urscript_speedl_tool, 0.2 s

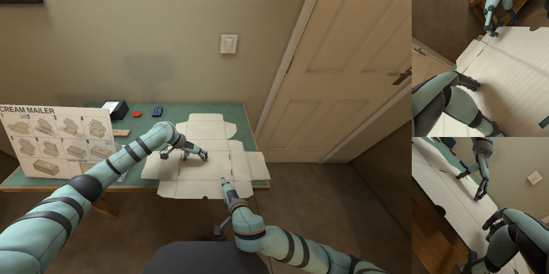R 73 547 196, -4 95 31, -16 -31 94, 30, tips 13 10 91, 13 69 92, 5 37 62. L -51 541 347, 4 100 1, -100 4 0, 81, tips 13 11 103, 18 -89 104, 4 -89 105. Base. Head 0 40. Camera 553, 0 74 67, 100 0 0

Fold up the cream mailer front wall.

speedl(in_tool([-0.004, 0.034, 0.015, 0.00, 0.00, 0.00]), a=5) # right
rq_move(160) # right
set_thumb([0.000, 0.000, 0.000]) # right
set_index([0.000, 0.000, 0.000]) # right
set_middle([0.000, 0.000, 0.000]) # right
speedl(in_tool([0.000, 0.000, 0.000, 0.00, 0.00, 0.00]), a=5) # left
rq_move(0) # left
set_thumb([0.000, 0.000, 0.000]) # left
set_index([0.000, 0.000, 0.000]) # left
set_middle([0.000, 0.000, 0.000]) # left
set_base([0.000, 0.000, 0.00])
set_head([0.00, 0.00])
